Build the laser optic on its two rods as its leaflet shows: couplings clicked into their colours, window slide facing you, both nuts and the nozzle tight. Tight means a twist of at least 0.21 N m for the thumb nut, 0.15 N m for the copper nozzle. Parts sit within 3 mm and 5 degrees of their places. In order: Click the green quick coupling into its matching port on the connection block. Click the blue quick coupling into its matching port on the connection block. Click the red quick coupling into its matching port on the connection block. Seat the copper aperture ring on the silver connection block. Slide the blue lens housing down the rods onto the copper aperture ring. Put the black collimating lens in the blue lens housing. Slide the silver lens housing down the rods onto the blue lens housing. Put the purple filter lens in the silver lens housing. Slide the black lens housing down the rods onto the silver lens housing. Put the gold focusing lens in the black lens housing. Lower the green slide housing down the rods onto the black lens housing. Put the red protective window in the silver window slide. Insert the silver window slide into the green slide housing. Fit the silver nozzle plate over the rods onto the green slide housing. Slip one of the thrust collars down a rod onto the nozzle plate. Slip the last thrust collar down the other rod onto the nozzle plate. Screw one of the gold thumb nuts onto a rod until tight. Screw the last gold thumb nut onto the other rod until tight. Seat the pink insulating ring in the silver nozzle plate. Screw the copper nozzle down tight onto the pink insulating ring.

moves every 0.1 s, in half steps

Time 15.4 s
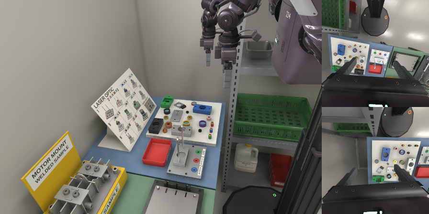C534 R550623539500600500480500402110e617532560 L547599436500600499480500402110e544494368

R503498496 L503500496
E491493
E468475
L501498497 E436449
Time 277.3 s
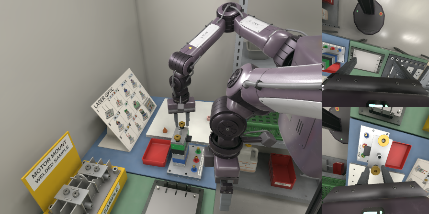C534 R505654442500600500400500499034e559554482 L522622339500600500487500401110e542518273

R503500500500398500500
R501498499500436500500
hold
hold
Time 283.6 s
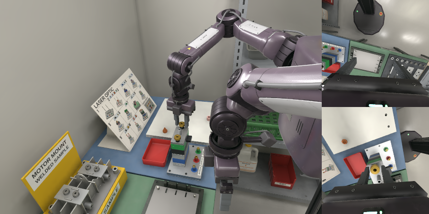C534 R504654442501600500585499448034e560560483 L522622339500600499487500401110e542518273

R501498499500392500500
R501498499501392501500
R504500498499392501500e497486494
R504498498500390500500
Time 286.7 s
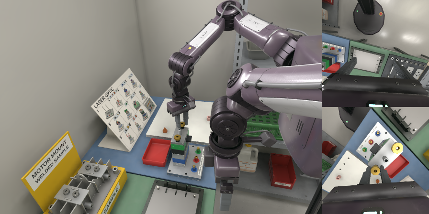C534 R505654442501600500412501452027e559552481 L522622339500600499487500401110e542518274

R501500499500592503500
R501500499501608501500e497512503
R503500497500608500500
R503500497500608500500
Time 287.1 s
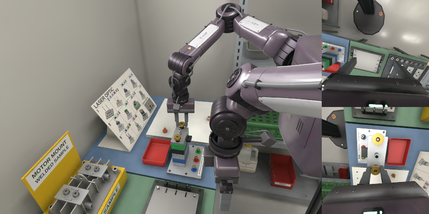C534 R504654442500600500403500525026e559555482 L522622339500600499487500401110e542517274

R503500497500608500500
R504500498500608500500e499510501
R506500497500608500500
R506500497500608500500
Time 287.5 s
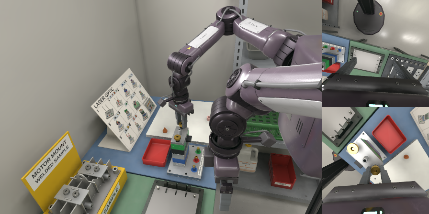C534 R504654442500600500452500588026e560558483 L521622339501600499487499401110e542518274

R506500497500608500500
R504500496500608500500e496508499
R505500494500608500500
R505500494500608500500
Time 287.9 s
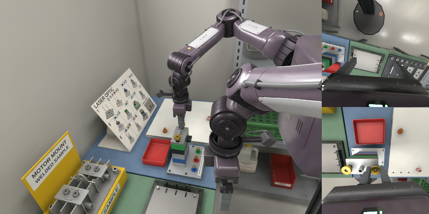C534 R504654442500600500522500598026e560560484 L522622339500600499487499401110e542518274

R505500494500608500500
R505500494500608500500e494508497
R504500493499608499500e493500496
R504500493499608499500e491494495
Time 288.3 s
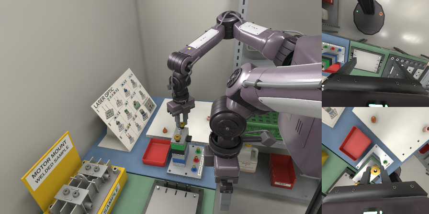C534 R504654443500600500591500541026e560562484 L522622339500600499487499401110e542518273

R504500493499608499500e493498496
R504500493499608499500e494506497
R503500491499608499500e496508499
R503500491500608500500e494498497
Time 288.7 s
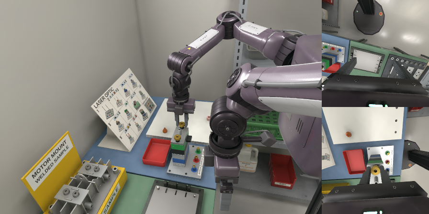C534 R505654443500600501596500471026e560562484 L522622339501600499487499401110e542518274

R503500491500608500500e494496497
R501500493499608501500e497498497
R501500493499608501500
R501500493499608501500e497500497
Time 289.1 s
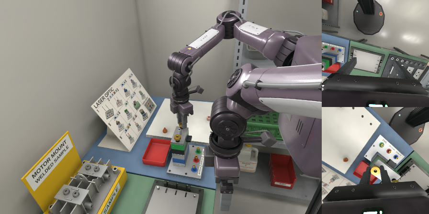C534 R505654443500600500534500406026e560562484 L522622339500600499487499401110e542518273

R500500494499608501500e496492496
R500500494499608501500
R500500494500602500510
R500500494500564500508
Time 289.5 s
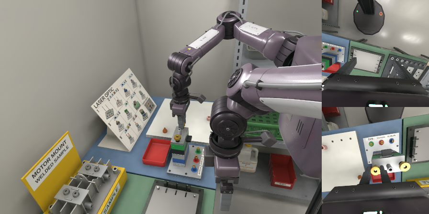C534 R505654442501600500456501410026e560562484 L522622339500600499487499401110e542518273

R501498496499522501500
hold
R501498499
hold
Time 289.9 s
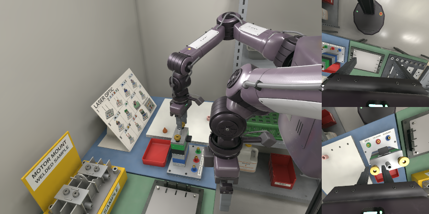C534 R504654442500600500448500415034e561563484 L522622339501600499487500401110e542518273

hold
hold
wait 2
R503498497500454500500e494488495
R503498497500408500500
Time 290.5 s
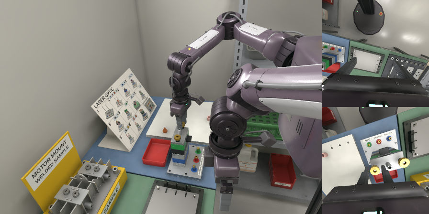C534 R505655442500600499460500408034e560562484 L522622339501600499487499401110e542518273

R501498499501392501500
R501498499500392500500
R501498499500392500500e493484493
R501498499500392500500
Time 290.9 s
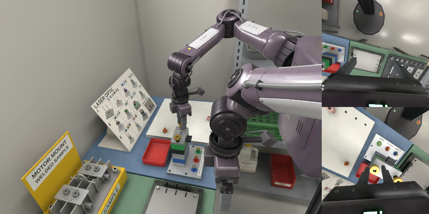C534 R504655442500600500540499408034e560560483 L522622339500600499487500401110e542518273

R504498498501392501500
R504500498501392501500
R501498499500392500500e493486493
R501498499500392500500
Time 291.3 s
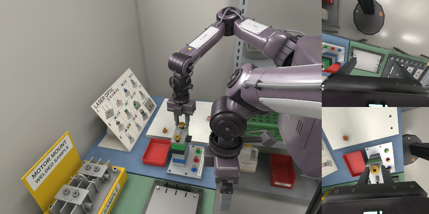C534 R505655442500600500594500467034e560557483 L522622339500600499487500401110e542518273

R501498499500392500500
R501498499500392500500e493488493
R501498499500392500500
R504498498501392501500
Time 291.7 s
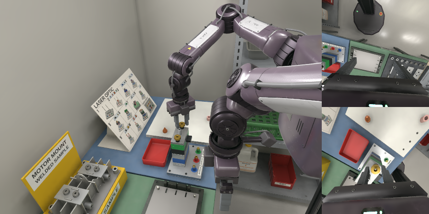C534 R504654442501600500589500546034e559555482 L522622339501600499487500401110e542518274

R503498500501392501500e499500499
R501498499500392500500
R501500499500392500500
R501498499500392500500e497504500
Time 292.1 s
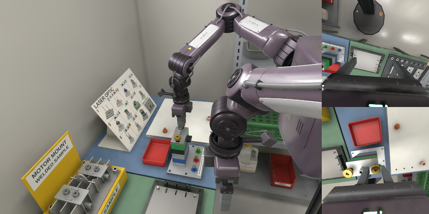C534 R504655442500600500526500596034e559554481 L522622339500600499487500401110e542518273

R503498500500392500500
R503498500500392500500
R503498497500392500500e496504499
R503498497500390500500
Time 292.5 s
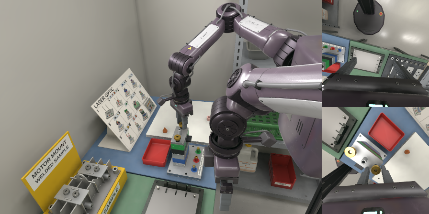C534 R505654442500600500447500585034e559555482 L522622339500600499487500401110e542518274

R501500499500392500500
R501498499500392500500e496504499
R501498499500392500500
R503498500500392500500
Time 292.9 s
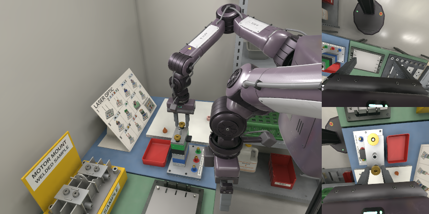C534 R505655442500600500402500519034e559555482 L522622339501600499487500401110e542518274

R501498499500392500500
R503498497500400500500
R503498497500436500500e494486492
hold
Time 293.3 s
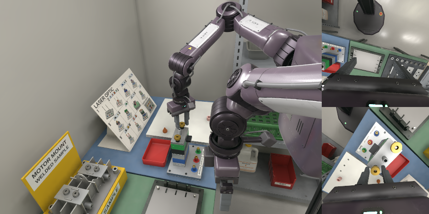C534 R505655442500600500412500453034e559553481 L522622339501600499487499401110e542518274

R501498499
R503498500500500500465
hold
hold
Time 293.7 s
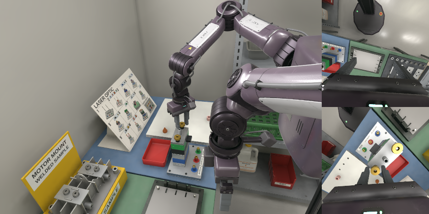C534 R505654442500600500412500452034e559552481 L522622339500600499487500401110e542518274

hold
hold
hold
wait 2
R501498499500546500500
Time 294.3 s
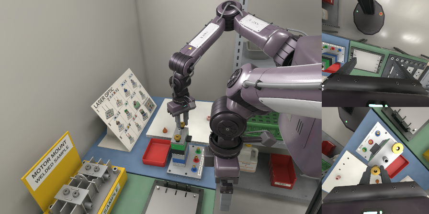C534 R505654442500600500412500452027e559552481 L522622339500600499487500401110e542518274

R501500499500592500500
R501500499500608500500
R501500499500608500500
R503500497500608500500e497508500
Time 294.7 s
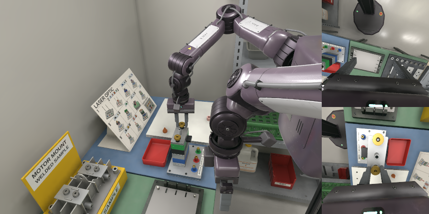C534 R504654442500600500403500524027e559556482 L522622339500600499487500401110e542518274

R504498498500608500500
R504498498500608500500
R506498497500608500500
R506500497500608500500
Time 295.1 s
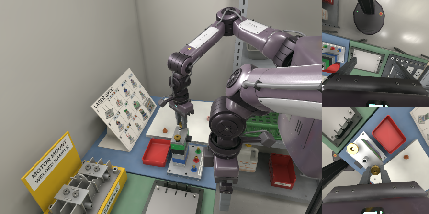C534 R504655442500600500452500588027e560559483 L521622339501600499487500401110e542518273

R506500497500610500500e496506499
R507500496500608500500
R507500496500608500500
R505500494500608500500
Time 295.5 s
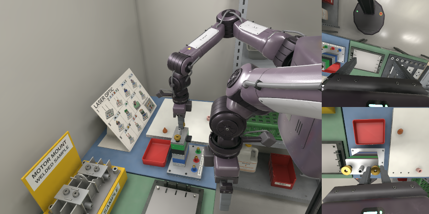C534 R504655443499600500532500595027e560561484 L521622339501600499487499401110e542518273

R505500494499608499500
R507500493499608499500e496504499
R505500491499608499500e493492496
R505500491500608500500e493494496
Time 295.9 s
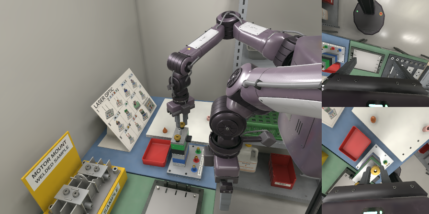C534 R504655443500600501591500541027e560562484 L522622339500600499487499401110e542518273

R505500491500608500500e496502499
R504500493497608500500e499506499
R503500491497608500500e497498497
R503500491499606501500e496494496
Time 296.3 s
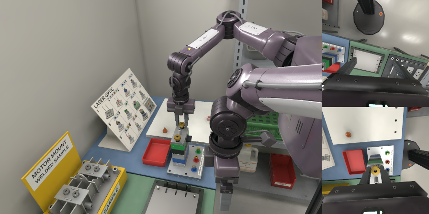C534 R505655443500600500592500461027e560562484 L522622339500600499487499401110e542518273

R503500491500608500500
R501500493500608500500
R501500493499608501500e497506500
R501500493499608501500e496490496
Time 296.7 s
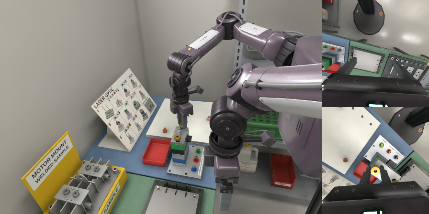C534 R505655443501600500534500406027e560562484 L522622339500600499487499401110e542518273

R500500494499608501500
R500500494500608500500
R500498494500600500510
R500498494499562501508
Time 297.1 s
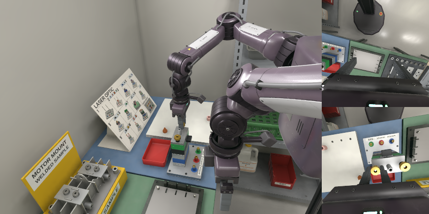C534 R505655442501600500457500410027e560563484 L522622339500600499487499401110e542518273

R498498496501522501500
hold
R503500497500500500500
hold
